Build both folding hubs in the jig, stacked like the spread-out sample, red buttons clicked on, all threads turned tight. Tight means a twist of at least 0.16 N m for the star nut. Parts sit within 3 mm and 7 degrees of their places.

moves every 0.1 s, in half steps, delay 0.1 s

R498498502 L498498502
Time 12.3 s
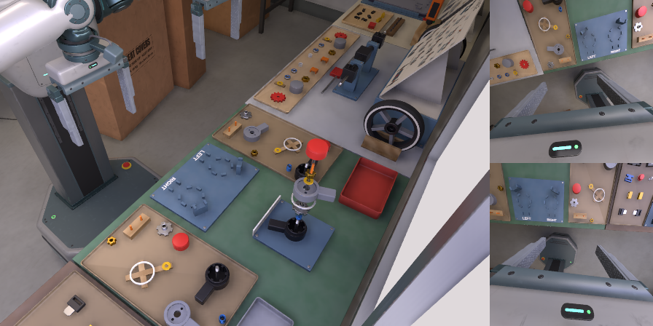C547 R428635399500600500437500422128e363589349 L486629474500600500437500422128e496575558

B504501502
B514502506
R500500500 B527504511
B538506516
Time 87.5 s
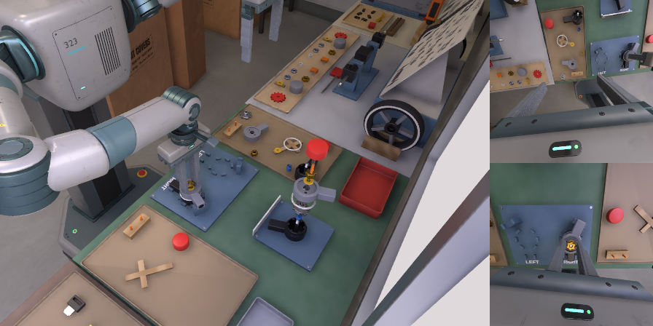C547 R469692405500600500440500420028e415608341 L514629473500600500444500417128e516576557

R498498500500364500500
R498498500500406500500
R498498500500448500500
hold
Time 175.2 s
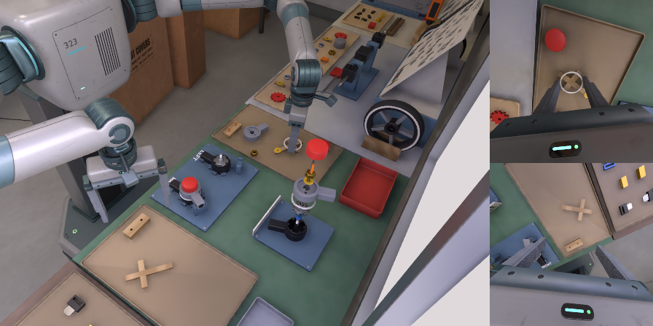C547 R443675371500600500406500467128e372602325 L546705461500600500476500403058e530616542

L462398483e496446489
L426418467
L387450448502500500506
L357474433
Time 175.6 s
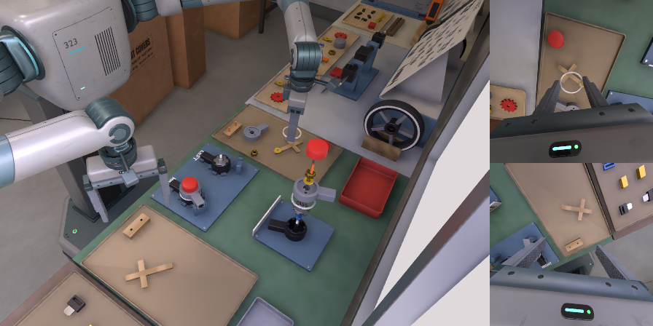C547 R443675372500600500406500467128e372603325 L542691459500600500477500403058e529608542

L338490426e504482417
L331496422e501482399
L330498424
L338500428
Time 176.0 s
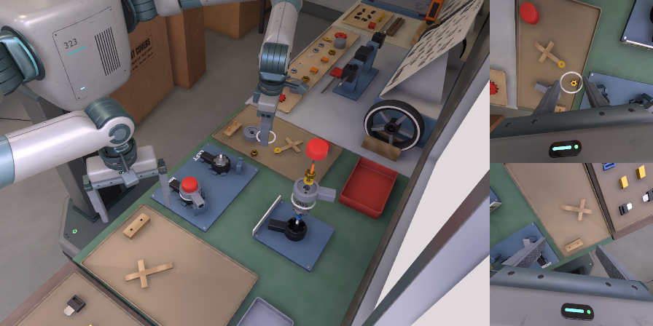C547 R443675371500600500406500467128e372602325 L519688448501600501477501403058e529605531

L357504437
L381512447
L413526463
L443540476
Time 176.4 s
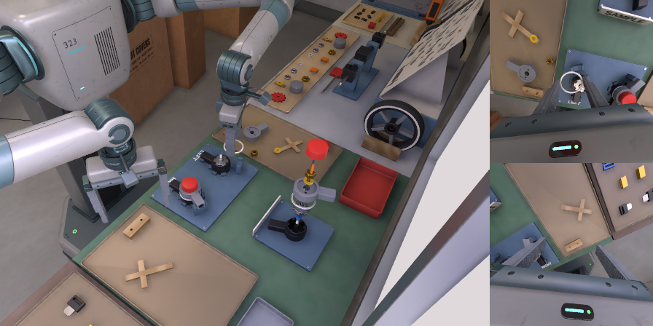C547 R443675371500600500406500467128e372602325 L496689437501600501477501403058e528603513

L469544489e497526467
L485542495e501522484
L496530499
L498518502
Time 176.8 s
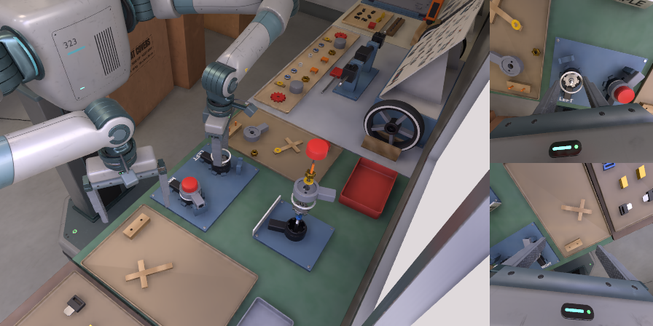C547 R443675371500600500406500467128e372602325 L489695434500600501477501403058e527606507

hold
hold
hold
hold
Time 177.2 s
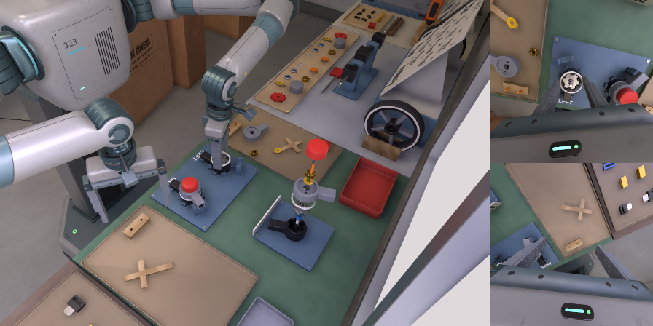C547 R443675371500600500406500467128e372602325 L489697434500600501477500403058e527608506

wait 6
L499500504
hold
hold
L502498502
L502500502
L502502502
L500508502
L500512502
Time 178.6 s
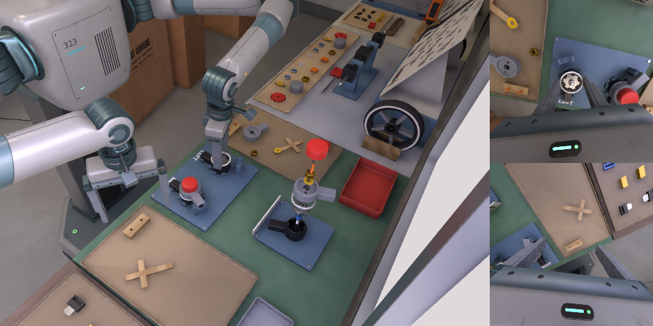C547 R443675371500600500406500467128e372602325 L489698434500600501477501403058e527608506

L500516502
L500514502
L500512502
hold
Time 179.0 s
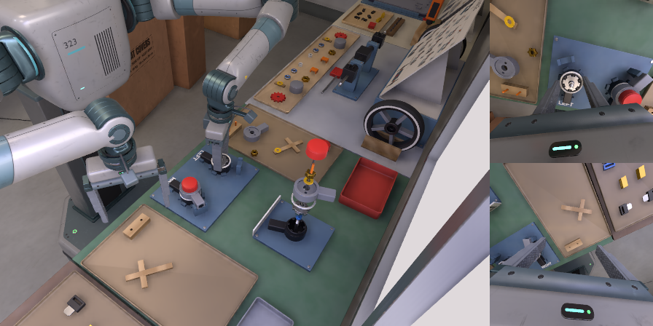C547 R443675371500600500406500467128e372602325 L489700434500600501477501403058e527610506

hold
hold
L498500502498500500510
L498500502500500500508
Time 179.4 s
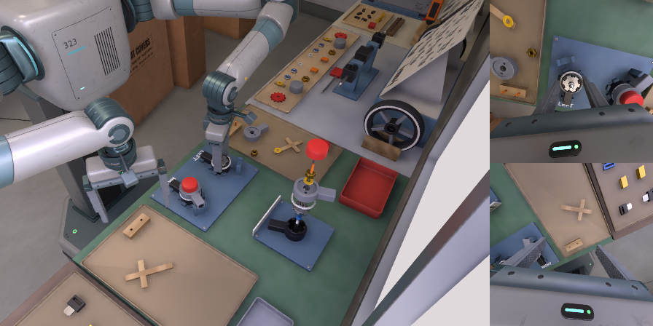C547 R443675371500600500406500467128e372602325 L489701434500600500477500403058e527610506

hold
L500498502
L500496502
L500486502
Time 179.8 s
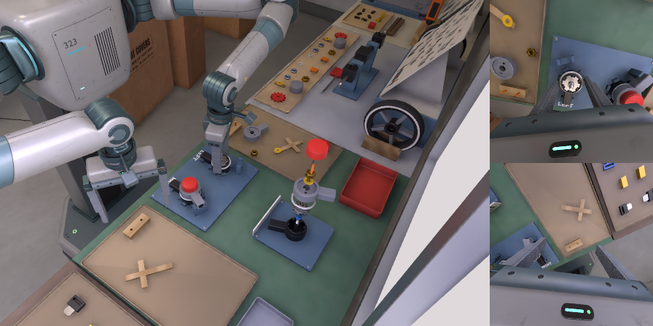C547 R443675371500600500406500467128e372602325 L489701434500600501477500403066e527610506

L500472502
L499446504
L501426506
L509426520498494500500
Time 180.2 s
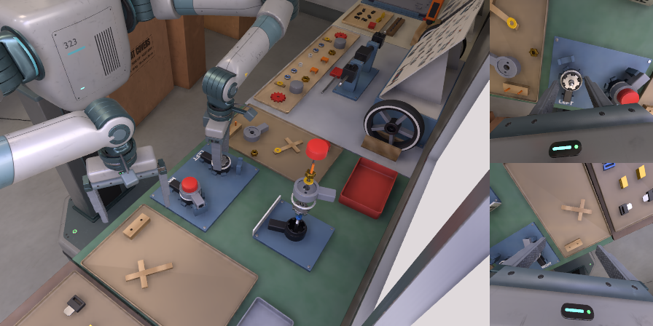C547 R443675371500600500406500467128e372602325 L489696434500600500477500403066e527608507

L522444538500484500500
L544466573500470500500e509476591
L563484604500456500512
L579492629500446500500
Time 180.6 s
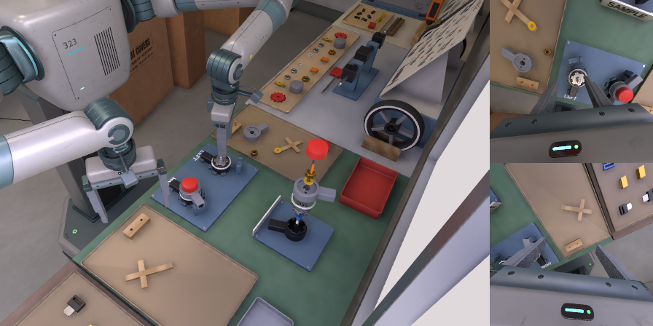C547 R443675371500600500406500467128e372602325 L493688441500600500486500401067e528603514

L584498640500440500500
L580504635500442500500
L573514622500448500500
L557532595502460500500e487522599
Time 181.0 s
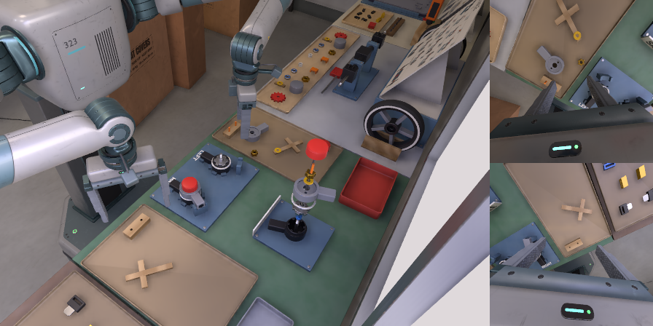C547 R443675372500600500406500467128e372602325 L506688461500600499517499401078e528603539

L539550568502472500500e491526563
L522558540e497528528
L511554520500492498500
L503538509
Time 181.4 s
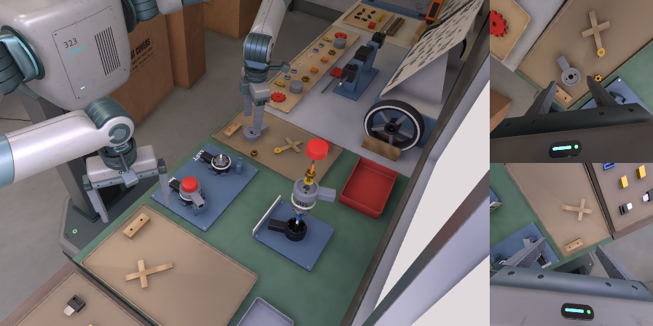C547 R443675372500600500406500467128e372602325 L513695472499600500531500405078e527607553

L500524502
hold
L498504500
hold
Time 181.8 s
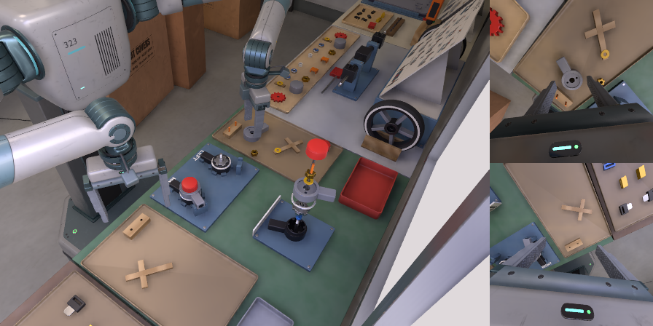C547 R443675372500600500406500467128e372602325 L513699472500600500532500405078e527610553

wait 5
L498498500
hold
hold
L498506500500500500492
L498514498
L498524498
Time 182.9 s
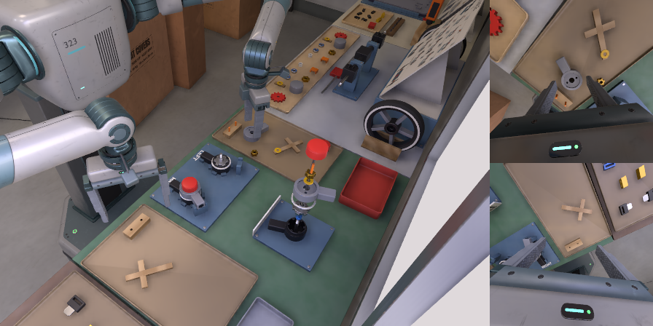C547 R443675371500600500406500467128e372602325 L513700472500600500532500405070e527610552

L498530500
L500526500
L500520502
hold
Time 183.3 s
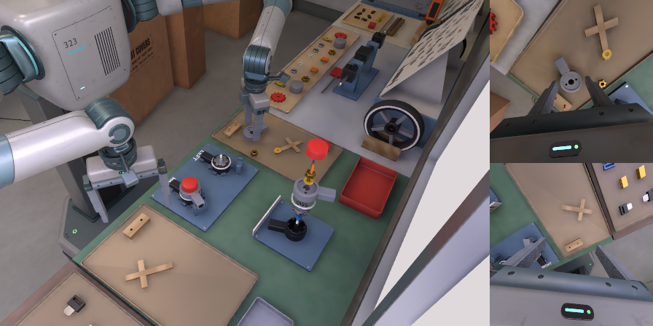C547 R443675371500600500406500467128e372602325 L513704471500600500532500405070e528612552

hold
L498500500
L498498500500500500460
L498498500500500500460
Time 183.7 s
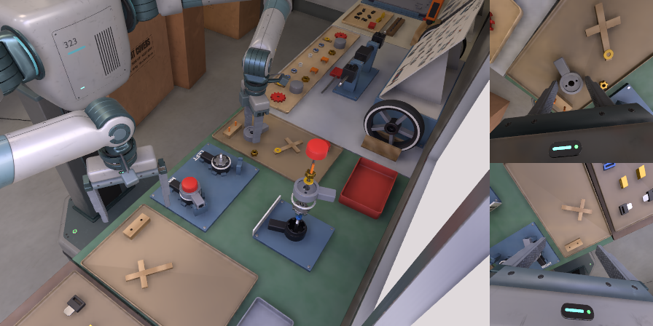C547 R443675372500600500406500467128e372602325 L513705472500600500532500405070e528613552

L498498500500500500460
L498498502500500500490
L498498502500500500490
L500498502500500500490
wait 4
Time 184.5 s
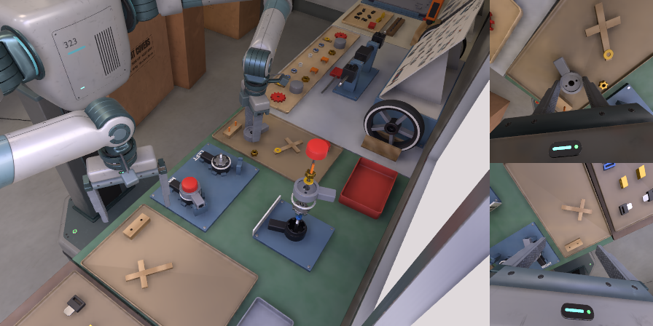C547 R443675371500600500406500467128e372602325 L513705472500600500532500405058e528613551

hold
L498484500
L498468500
L496430499
L494402497500504500500
L483394479500516500500e496444485
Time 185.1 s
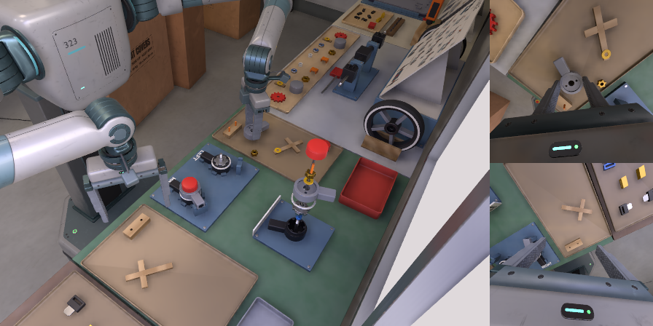C547 R443675371500600500406500467128e372602325 L513702471500600500532500405058e527612552

L467406454500532500500e502446452
L443436415500554500500e509452398
L426464386500574500500
L413486367500586500500
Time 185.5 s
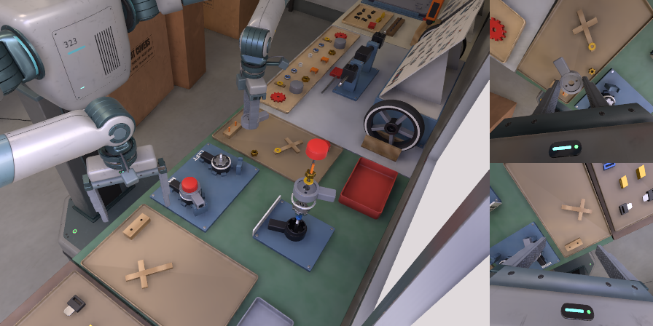C547 R443675372500600500406500467128e372602325 L509687466500600500519500402058e527603547

L410496363500588500500
L416502376500580500500
L429510395498568500500
L446522424498552500500e491516401
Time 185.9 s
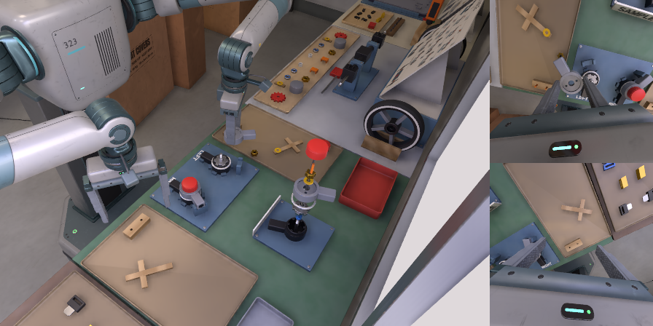C547 R443675371500600500406500467128e372602325 L496686445500600501474501403058e528601521

L464536449498536500500e493522432
L480540474
L490536488
L496526497
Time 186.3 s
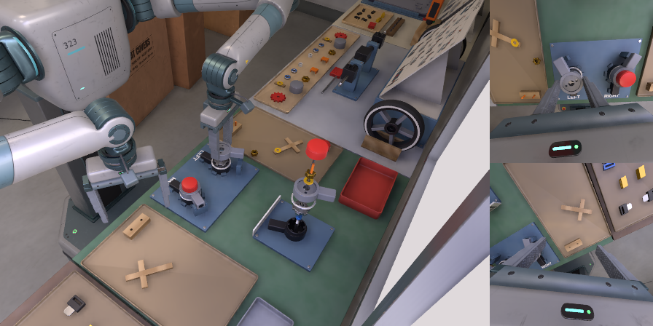C547 R443675371500600500406500467128e372602325 L489690435500600501452501412058e527604508

hold
L500506502
hold
hold
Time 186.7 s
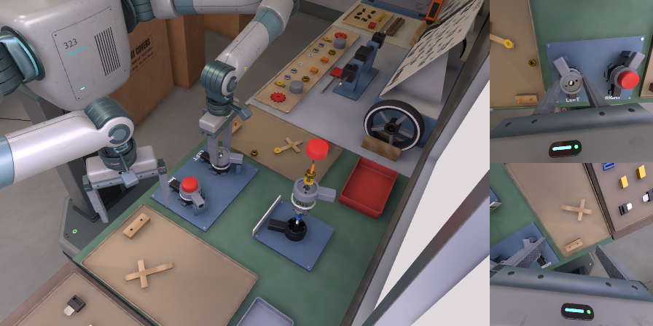C547 R443675371500600500406500467128e372603325 L489694434500600500451500413058e527606507

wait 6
L499498504
hold
hold
hold
L499500504
L499504504
L500508502
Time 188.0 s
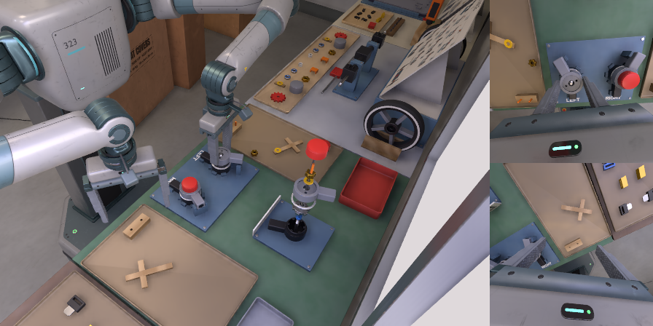C547 R443675371500600500406500467128e372603325 L489694434500600500451500413058e527606507

L500512502
L500514502
L500514502
hold
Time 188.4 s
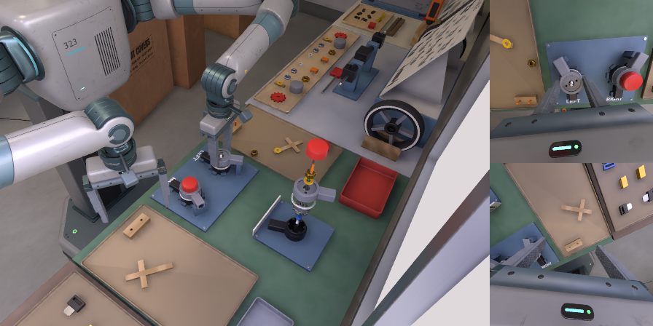C547 R443675371500600500406500467128e372603325 L489696434500600500451500413058e527607507

hold
hold
hold
L498500502500502500510
L498500502500502500507
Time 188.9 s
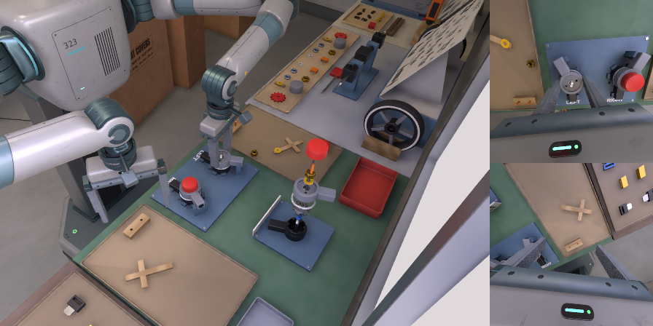C547 R443675371500600500406500467128e372603325 L489697434500600500451500413058e527608507

hold
hold
L500496502
L500488502
L499474504
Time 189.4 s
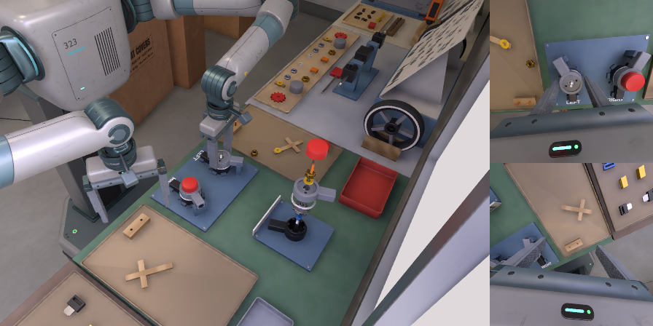C547 R443675371500600500406500467128e372603325 L489697434500600500450500413065e527608507

L503456505500496500500
L511442508500490500500
L539448519500474500500
L571464534500452500500e507480564
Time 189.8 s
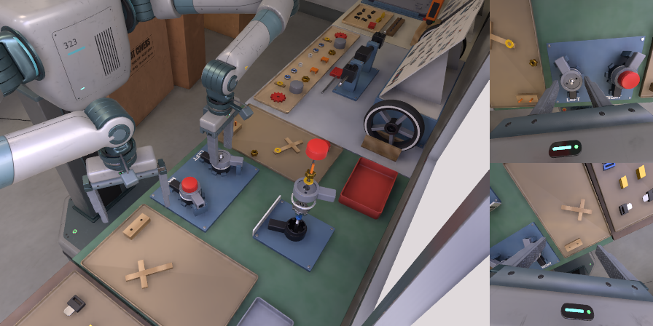C547 R443675371500600500406500467128e372603325 L489692435500600500451500413065e527605508

L609482553500428500500e510492587
L635492566500410500477e509498601
L650498572500400500500e507504605
L652500573498398500500
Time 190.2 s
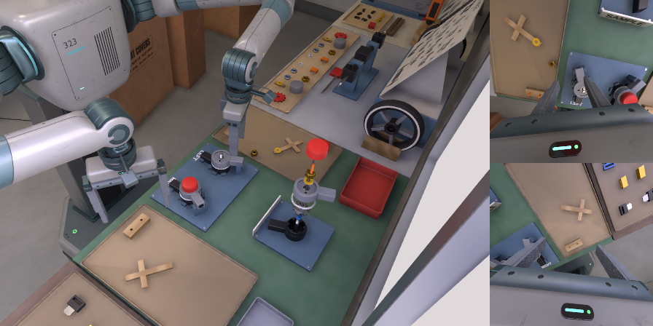C547 R443675371500600500406500467128e372602325 L506688442500600500488500401042e529603524

L639506566500406500500
L620516557500418498500
L588536543500440498500
L560556529500458498500
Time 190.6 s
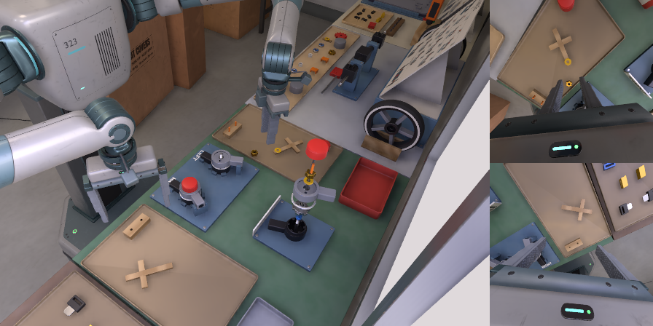C547 R443675372500600500406500467128e372602325 L528689452499600500537500407042e529605536

L531564518
L515558509
L504542503e503520494
L500524502e501508492
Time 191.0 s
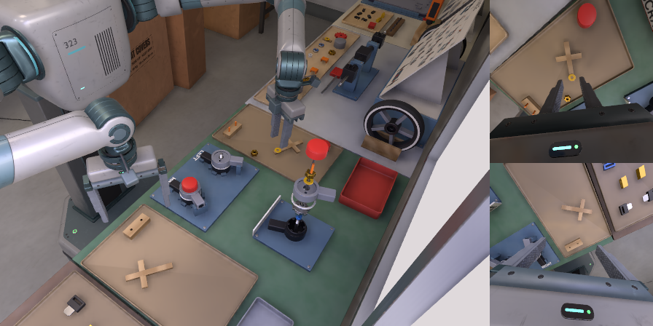C547 R443675371500600500406500467128e372602325 L534698454499600500549501413042e530611537

L498512500
hold
hold
hold
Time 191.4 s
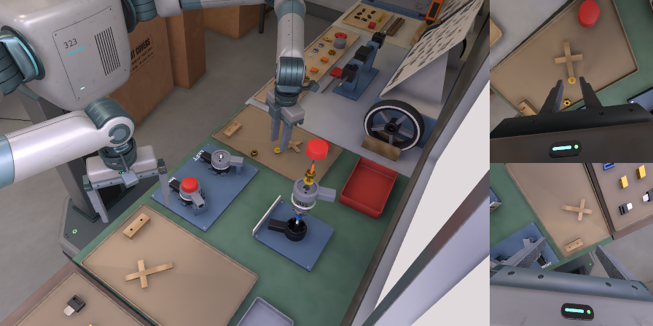C547 R443675371500600500406500467128e372602325 L534701454500600500549500413042e530611536

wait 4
L496498499
hold
hold
L498498502
hold
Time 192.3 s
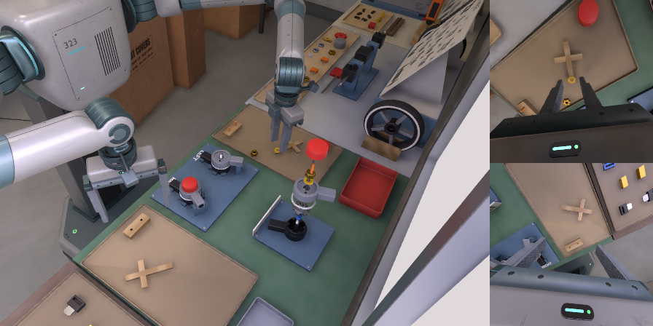C547 R443675371500600500406500467128e372602325 L533701454500600500549500413042e530611536

hold
L500504500500500500492
L500512500
L500522500
L500530500
L500526500
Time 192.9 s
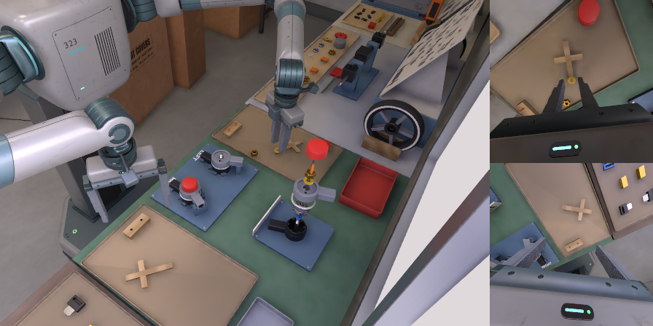C547 R443675371500600500406500467128e372602325 L534703454500600500549500413034e530612536

L498520500
hold
L498504502
hold
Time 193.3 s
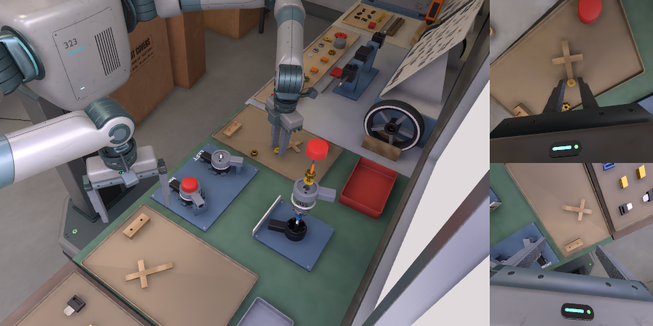C547 R443675371500600500406500467128e372602325 L534706454500600500549500413034e530614535

L500498502500500500479
hold
hold
hold
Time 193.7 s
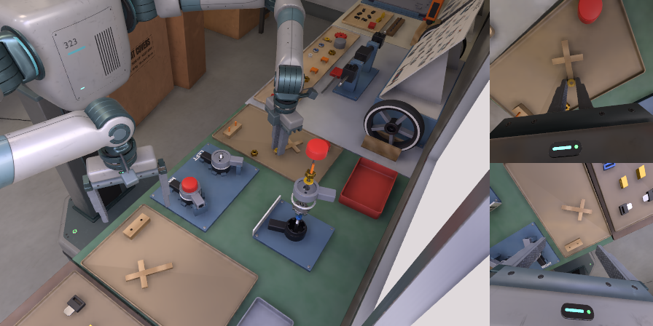C547 R443675371500600500406500467128e372602325 L534707454500600500549500413021e530614535

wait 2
L498484502
L498466502
L496428499
L489400496e494446501
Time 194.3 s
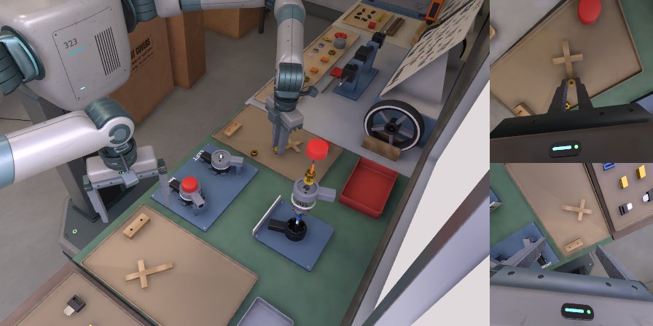C547 R443675371500600500406500467128e372602325 L534704454500600500549500413021e530613536

L464396486500506500500e494444489
L432412472500512500500e495450473
L392444455500520500500e497466447
L362470440500526500500e497476420
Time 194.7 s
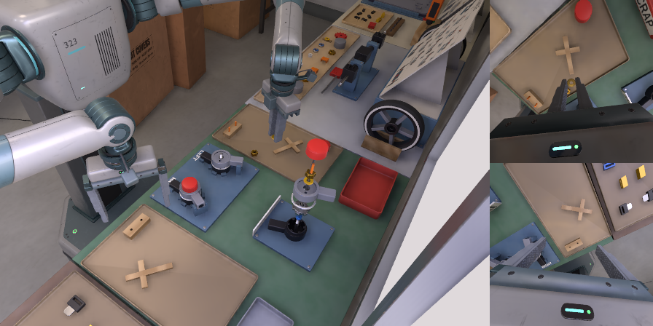C547 R443675372500600500406500467128e372602325 L528689451500600500546500411021e529605536

L345488433500530500500e496484402
L341496432500532500500e494486393
L354502439500528502500
L375506448500524502500
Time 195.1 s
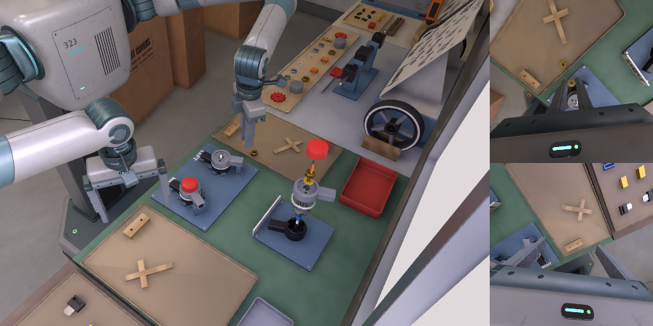C547 R443675371500600500406500467128e372602325 L505687441501600500532500405021e528601523

L407514462500518502500
L435518475500512502500
L464518488
L481512495
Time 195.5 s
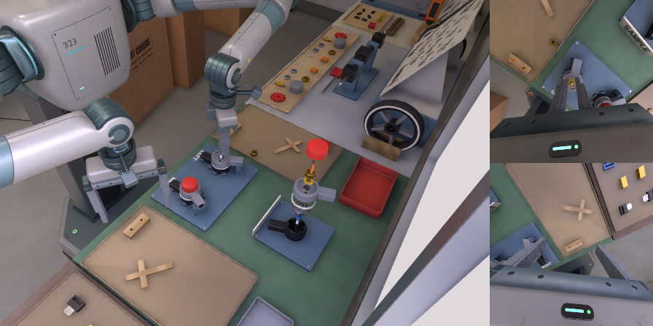C547 R443675371500600500406500467128e372602325 L490689435500600500523500403021e527601509

L492506501
hold
hold
hold
hold
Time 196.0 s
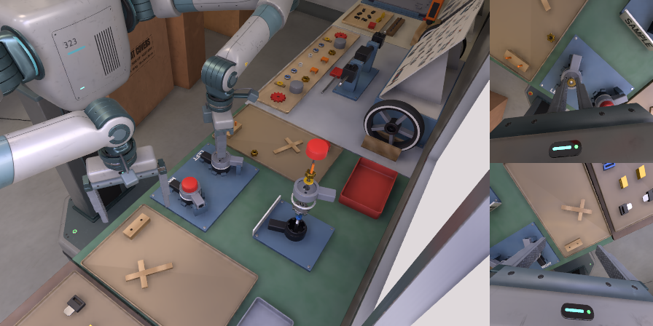C547 R443675371500600500406500467128e372602325 L489691434500600500522500402021e527602507

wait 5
L502498502
hold
hold
hold
L499500504
L499502504
L499504504
L500508502
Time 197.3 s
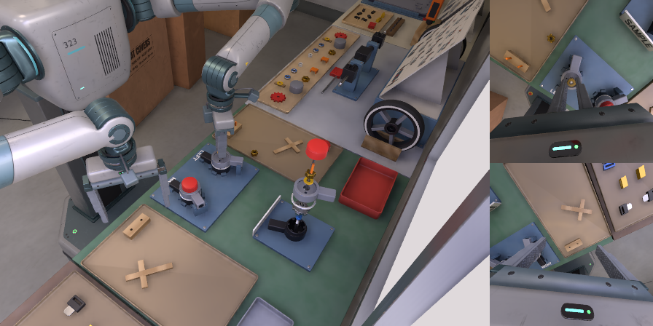C547 R443675371500600500406500467128e372602325 L489691434500600500522500402021e527603508

L500512502
L500516502
L500516502
L500512502
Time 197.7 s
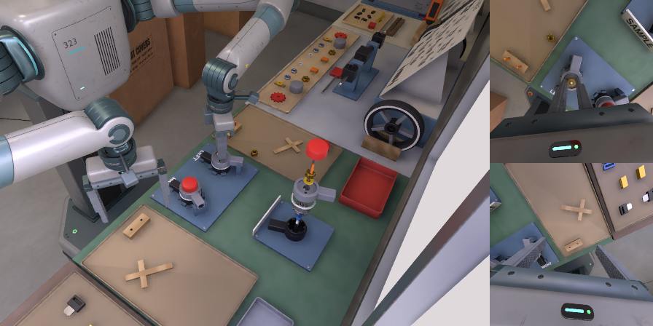C547 R443675371500600500406500467128e372602325 L489692434500600500522500402021e527604508

hold
hold
hold
hold
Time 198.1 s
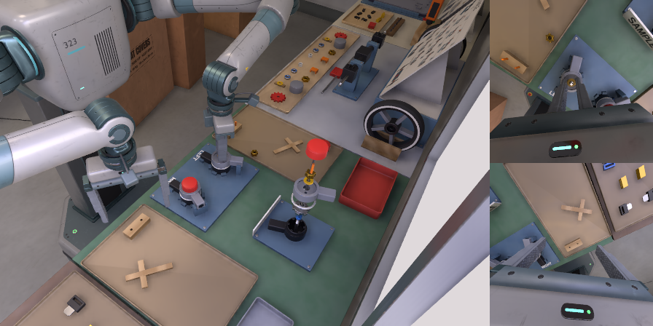C547 R443675371500600500406500467128e372602325 L489694434500600500522500402021e527605507

L498500502500500500510
L500500502500500500508
hold
L500498502
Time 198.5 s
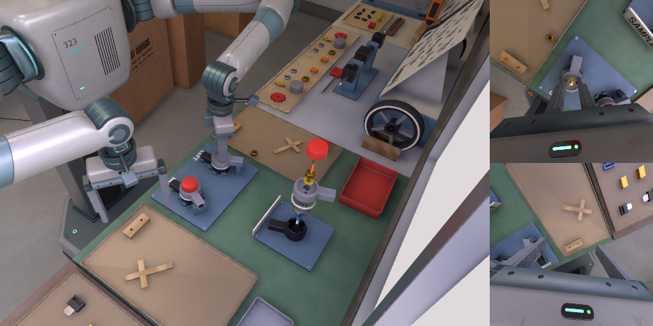C547 R443675371500600500406500467128e372602325 L489694434500600500522500402029e527605507

L499492504
L497480504
L505468507500498500500
L518460513500494500500
L546462530500484500500
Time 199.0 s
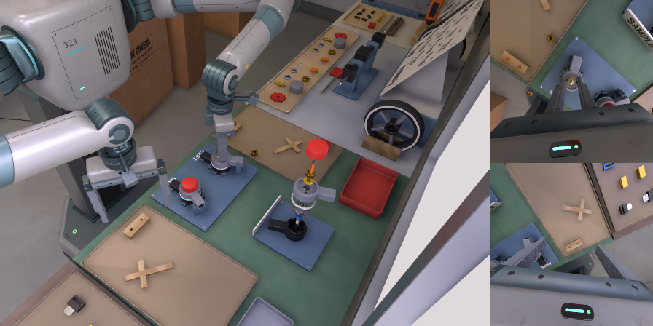C547 R443675371500600500406500467128e372602325 L489692435500600500522501403029e527603509

L578474552498470500500e508486583
L604488570500462500506
L614502578500458500500
L604522570500462500500
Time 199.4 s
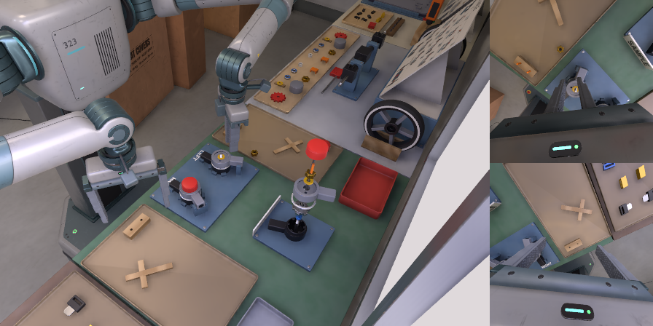C547 R443675371500600500406500467128e372602325 L499688440500600500534500406035e528601518

L580546554500470498500
L551564535500480498500
L527570521500488498500
L512558510e504528501
